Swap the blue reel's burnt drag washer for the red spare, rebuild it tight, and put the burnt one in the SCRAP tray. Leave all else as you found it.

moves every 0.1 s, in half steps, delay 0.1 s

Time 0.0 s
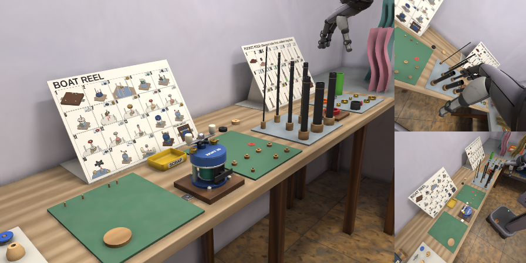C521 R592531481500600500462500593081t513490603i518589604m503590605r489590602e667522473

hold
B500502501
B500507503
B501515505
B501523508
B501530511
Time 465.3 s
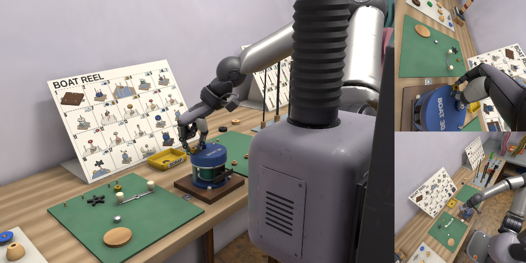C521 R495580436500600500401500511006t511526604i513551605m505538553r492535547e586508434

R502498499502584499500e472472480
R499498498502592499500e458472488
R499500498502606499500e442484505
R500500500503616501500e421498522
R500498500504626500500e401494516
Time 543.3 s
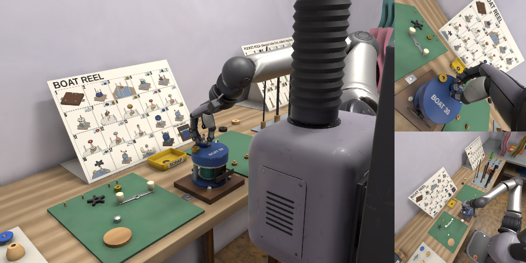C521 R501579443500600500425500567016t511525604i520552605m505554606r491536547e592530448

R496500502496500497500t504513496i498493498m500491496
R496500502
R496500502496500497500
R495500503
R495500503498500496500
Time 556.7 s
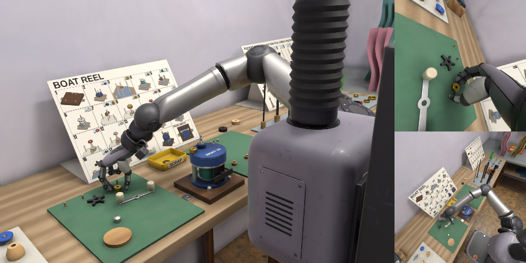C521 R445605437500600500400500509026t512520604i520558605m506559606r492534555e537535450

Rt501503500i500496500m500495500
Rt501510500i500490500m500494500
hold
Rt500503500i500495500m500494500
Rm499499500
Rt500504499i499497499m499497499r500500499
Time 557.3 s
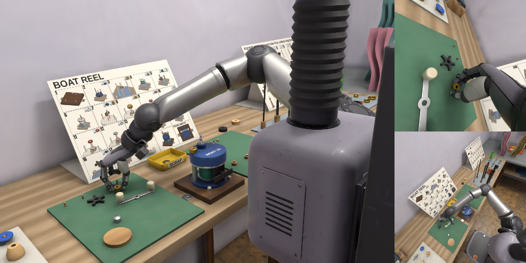C521 R445605437500600500400500509013t513526605i521551606m506552606r492534555e537535450

Rt501510497i499495498m499497498r500500497
Rt501508498i499497499
Rt501508498i499496499m500496499
Ri499495499r500500498
Rr500500498
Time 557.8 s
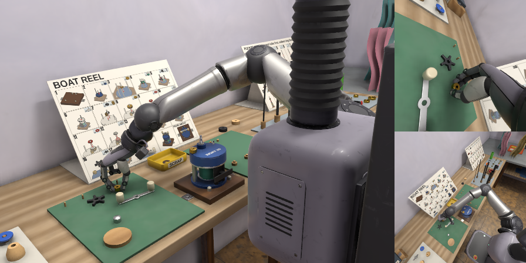C521 R445605437500600500400500509011t513527604i520551606m505552605r492534552e537535450

Rr500500498
hold
Rr500500498
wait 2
R499488498r500501499
R500474500500494500500
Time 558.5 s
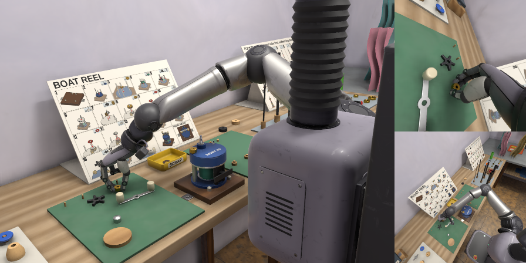C521 R445605437500600500400500509011t513527604i520550606m505551606r492534549e537535450

R503450501500468500500e522512513
R507432501500438500500e529532521
R517418503498416501500r500501499e528544524
R530412505498406501500t501509497i499495498m500496498e521540519
R542412508498402501500t501510497i499494498e513530512
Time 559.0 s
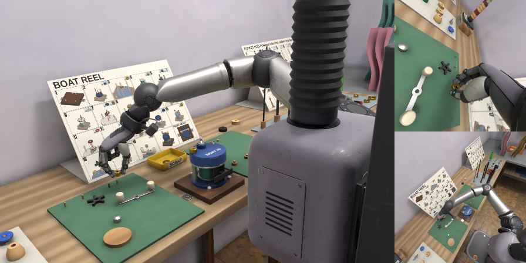C521 R447592437500600500403500474011t513527604i520550606m505551606r492535548e542539453

R554416509500402500500t501511497m500495498e507520505
R565426510500402500500e501512502
R575434511500404500500e498508501
R581444515500404500500i498494498
R586452515500404500500
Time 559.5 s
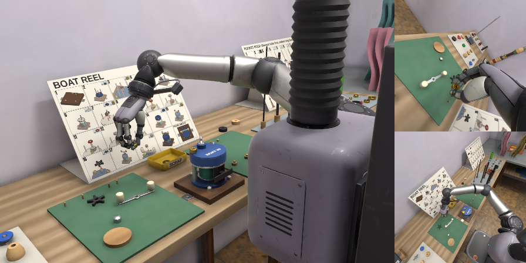C521 R460576440500600500445500416011t512527604i521550606m505551605r492536547e543543455

R590462515499404498500
R593468516501404497500
R596476517501404497500e512476496
R597482518502404499500e520460495
R598492518502404499500e528446493
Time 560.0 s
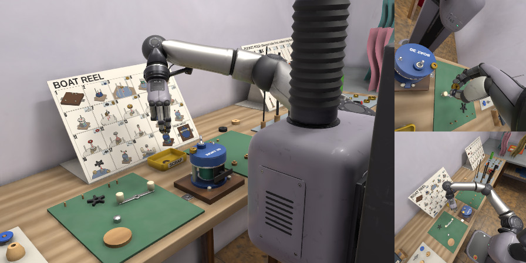C521 R480568444499600499514499401011t512527604i520550606m505551605r492536547e544541455

R598500518501404497500e538424483
R596510517501404497500e540412473
R591518517501406497500e540414469
R579526514501406497500e534438474
R562532511504410498500e527458482
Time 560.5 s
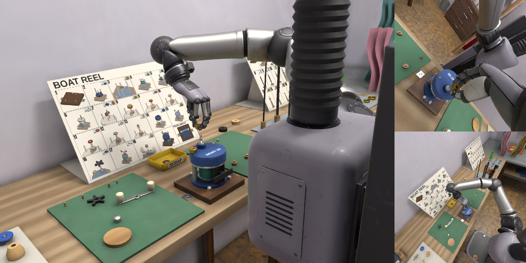C521 R500570448499600499576500435011t512527604i520550606m505551605r492536547e552526451

R541536506504436498500e518480491
R524534503
R512524501t500509497i499495498m500496498r500500499
R503512501500498500500t500507498m500497499
hold
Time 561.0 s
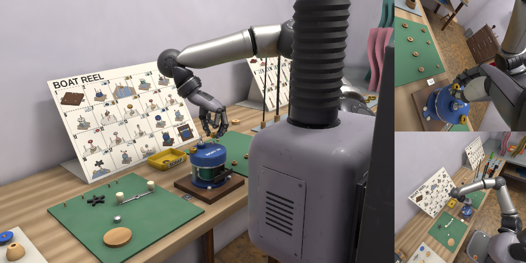C521 R508577450500600500594500465011t512527604i520550605m505551605r492536547e556521449

Rt501508498
Ri500496499r500500501
hold
R500498496
R499498494501500497500
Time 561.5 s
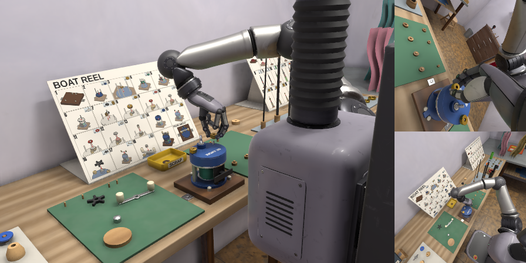C521 R508577450500600500594500465011t512527604i520550605m505552606r492536547e556522449

hold
hold
R499504498
R499508498
R499510498
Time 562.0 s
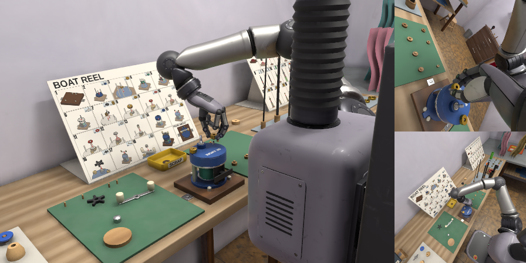C521 R508577450501600500594499465011t512527604i521550605m505552606r492536548e556522449

R499510498
R499510498
R499510498
hold
R501502497
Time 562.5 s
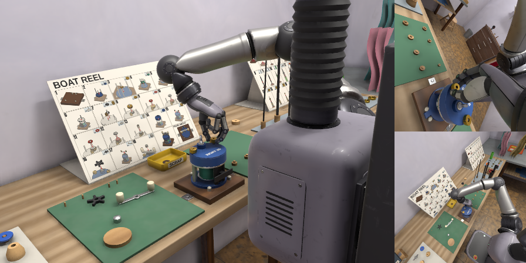C521 R507580450501600500594499465011t512527604i520550605m505552606r492536548e555522450

hold
hold
R501500497501544502500t502510497i498495498m500496498
R500500496501586502500t502511496r500500499
R500500496500618500500t502512496
R500498496500626500500t502509498i499496499m500498499
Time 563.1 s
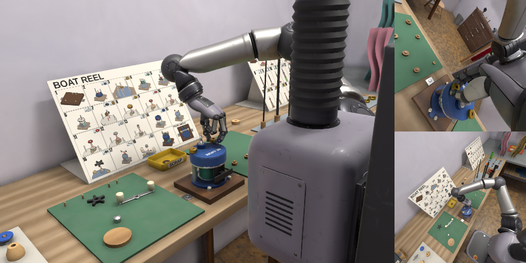C521 R507580449500600500579500439011t512527604i520549605m505551605r492536547e557523450

R500498496500628500500t502508498
R500498496500628500500t502510497m500497499
R500500496499628498500t501509498m500497499
R498500496499628498500
R498498496500628500500t502510497e607518482
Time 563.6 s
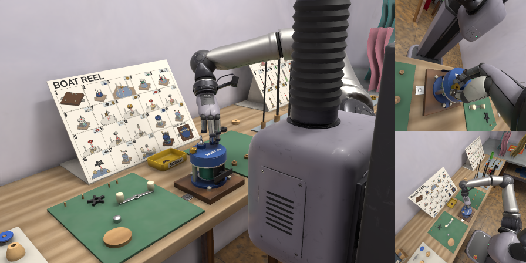C521 R508580449501600501494501400011t512527604i520550605m505551605r492536547e572524451

R498498496500628500500t502511497m500496499
R498500496501628502500t502512496i499495498e606532471
R498500496498628501500i499494498e602554475
R496500497499626503500t502510497i499495498e590580484
R496502502498624501500t502510497m498493497e567586491
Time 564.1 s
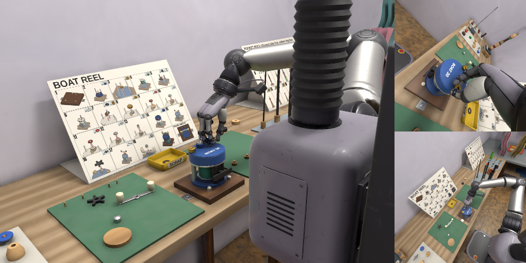C521 R508580448501600501415501448007t513530603i519546604m507553606r492536547e595529446

R496504504500624500500t501504499i500499500e543578496
R495504507499624498500t500503499i500498500m499495498e519552502
R495504507501628497500e498518510
R495504507502614499500t500504499i500498500
R497500504502574499500m500499500
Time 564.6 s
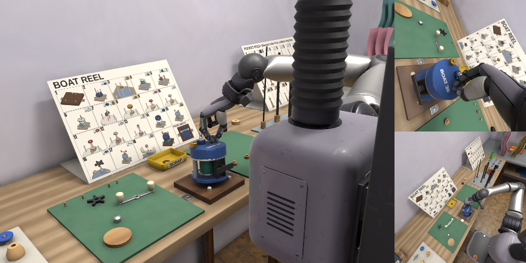C521 R508580449501600499407501537000t513536602i519543603m505545603r492536547e604544445

hold
Rt500494502i501506502m500503502r500498509
Ri502507502m500504502
Rt500495502i502508502
R497500499500500500500t500496502i502507502
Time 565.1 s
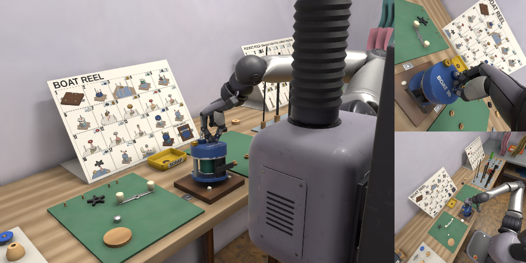C521 R508580449500600500418500557000t512534603i520546605m506547605r492534554e602540446

Rt500495502i501506502m499503501
Rt501494502m499503501
Rt501493502
Rt501493502
Rt501492502
R500500500t502491502
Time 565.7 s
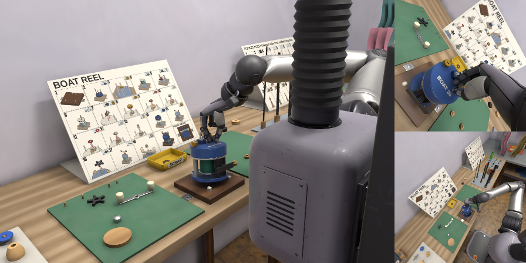C521 R507580448500600499418500557002t512534604i520548606m505548606r492534555e602540446

R501500497503500496500
R500498496t502490503
R501498493
R500500491i501503500m500501499
R502502490t502490502
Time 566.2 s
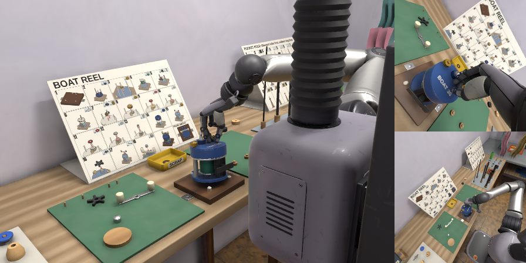C521 R508580448501600500418501557005t512533604i520550606m505550606r492534555e601539446

R502502490t502489502i500501500
R502504490m500499499
R502504490t501489502i499498499m499497498
R500500500i499497499
Rt501490502i500497499m499497499
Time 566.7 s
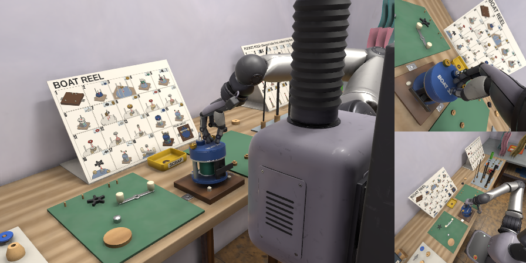C521 R508579446501600500418500557008t513530605i520551606m505551605r492534555e601539446

Ri500498500m500497500
Rt501494501
Rt500496500
Rt500498500
R501504497500500500500t500499500
R501504497t499500500m500501500
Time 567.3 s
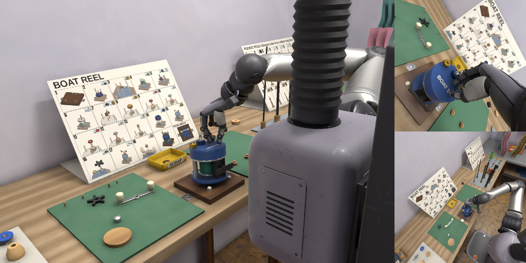C521 R508579447501600500418500557010t514525605i520548605m505547605r492534555e601539446

R502502495499500503500t499501500
Rt499502500m500501501
R501500493t499502500e504516503
R499500494t499502500
R499498494
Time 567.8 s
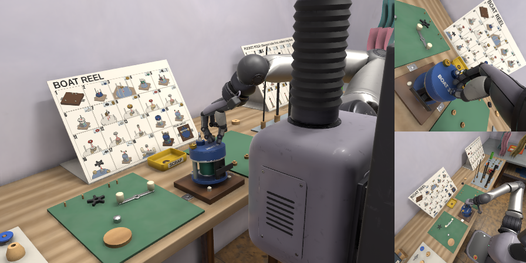C521 R508579446499600500418500557008t513528605i520548605m505548606r492534555e602540446

R499496494t499502500
R499496494t500502500
R499496494
R499496494
R500496491m500500499
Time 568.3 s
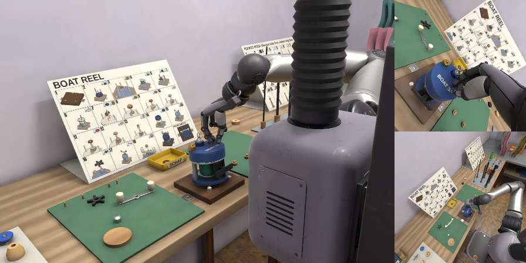C521 R508578444499600500418500557005t512531605i520548605m505548606r492534555e602541446

R500496491
R501492493
R500488496
R501482497
R499478498
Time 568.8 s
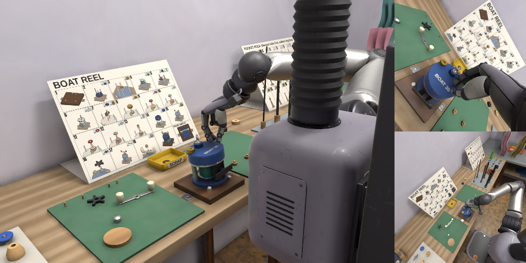C521 R508577443500600500418500557005t512531605i520548605m505548605r492534555e602540446

R496474497
R492470497
R480466501
R470464504
R473472505
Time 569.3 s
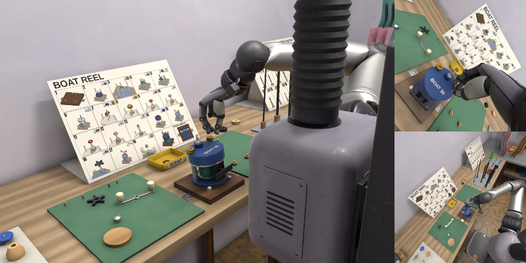C521 R507571443500600500418500557005t512531605i520548605m505548605r492534555e601537445

hold
hold
R499500498
hold
hold
hold
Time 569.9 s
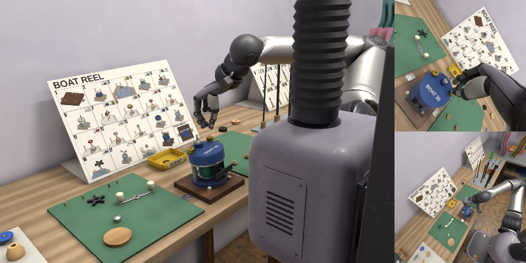C521 R504568444499600500418500557005t512531605i520548605m505548605r492534555e598532446

hold
R497500499
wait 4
R503502496500496500500
R506506495500492500500
R508508494500488500500
R508508494500488500500
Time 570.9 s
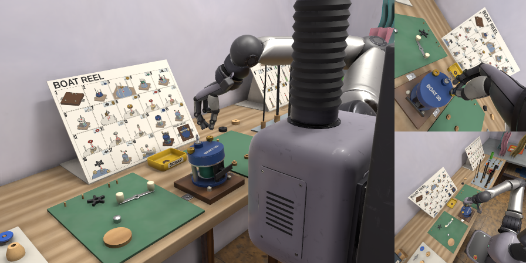C521 R504569443499600500417500555005t512531605i520548605m505548605r492534555e598533446

R508508494500488500500
R508508494500486500500
R508508494500486500500
R508508494500486500500
R508508494499488498500
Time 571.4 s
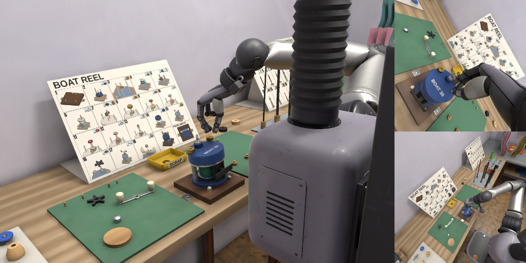C521 R506571442499600500412499547005t512531605i520548605m505548605r492534555e601538445

R508508494499488498500
R508508494500488500500
R508508494500488500500
R508508494500488500500
R506510495
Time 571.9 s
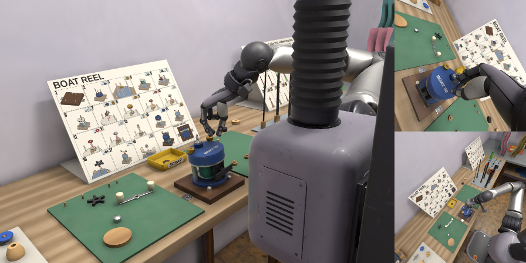C521 R509573441500600500408500538005t512531605i520548605m505548605r492534555e604542445

R503512496
R499512498
R499514498
R499514498
R499514498
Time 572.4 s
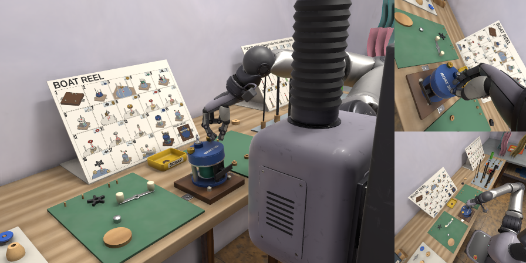C521 R509575441500600499406500535005t512531605i520548605m505548605r492534555e605545445

R497512499
R497510499
R498510501
R500510500
R499510498
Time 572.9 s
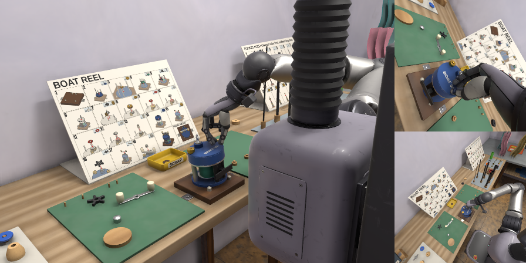C521 R509578441500600499406500535005t512531605i520548605m505548605r492534555e605546445

R499510498
R499510498t500500499
R499514498
R497500499
Rt501499500
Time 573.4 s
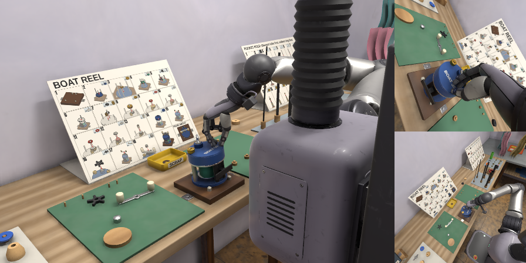C521 R510579441499600500406500535004t512531604i520548605m505548605r492534555e605546445

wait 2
Rt501499501
hold
R499496498t500493501i500506500m500506501
R499484498t500483500i500514500m500514501
R496468500502502499500t500481499
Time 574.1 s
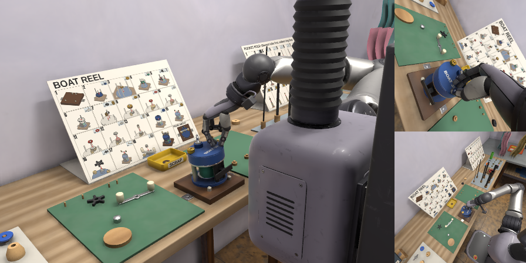C521 R509579441500600499406500535007t513530605i520549605m505549605r492534555e605546445

R487454505502514499500t500490499m500509500
R475452508502526499500t500498500
R459462512502534499500
R447478515500534500500
R446494514500526500500
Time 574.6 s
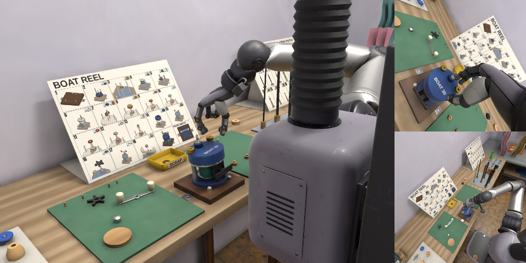C521 R506571442500600500411500546034t513515604i520562605m505562606r492534555e600536446

R454504512500518500500
R471506505
R486504503
R496500500
hold
